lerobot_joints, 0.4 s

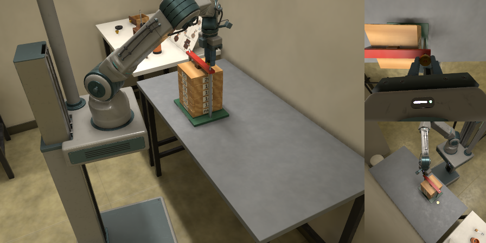R joints 34 47 76 107 -50 68 -134, 510 145 311, 0 0 -100, 23 -97 0, 28. Torso joints 596. Base. Camera 57 -1076 950, 20 78 -59, 96 -28 -5
{"j1.pos": 34.2, "j2.pos": 46.5, "j3.pos": 76.2, "j4.pos": 107.2, "j5.pos": -49.6, "j6.pos": 68.3, "j7.pos": -134.0, "grip.pos": 26, "t1.pos": 595.8, "forward.pos": 0.0, "left.pos": 0.0, "turn_left.pos": 0.0}

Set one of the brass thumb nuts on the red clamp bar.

{"j1.pos": 33.8, "j2.pos": 46.8, "j3.pos": 75.7, "j4.pos": 107.3, "j5.pos": -50.0, "j6.pos": 67.9, "j7.pos": -133.6, "grip.pos": 0, "t1.pos": 595.8, "forward.pos": 0.0, "left.pos": 0.0, "turn_left.pos": 0.0}
